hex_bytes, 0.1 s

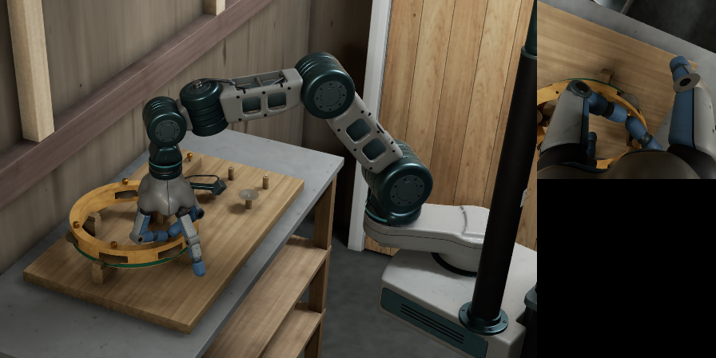R -154 988 1381, 0 100 0, -76 0 -65, 4, tips 0 -12 126, 98 0 155, 0 11 126, -97 0 156. Camera 1928, 2 52 86, 100 -4 0

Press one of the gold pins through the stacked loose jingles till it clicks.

801801800800800800F278007E07FD8008008008008217FD800800800
